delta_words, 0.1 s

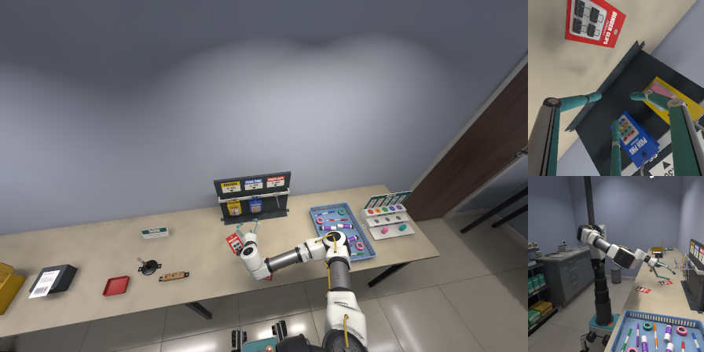R -91 984 551, -12 54 84, -25 -83 50, 64, tips 0 -39 200, 33 19 199, -33 19 200. Base. Camera 1100, 0 72 69, 100 0 0

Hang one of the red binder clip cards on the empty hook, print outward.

R left 30 down 20 near 30 tipnear 22 ccw 5 tipright 8 close 1t500500500i500500500m500500500 B500500500
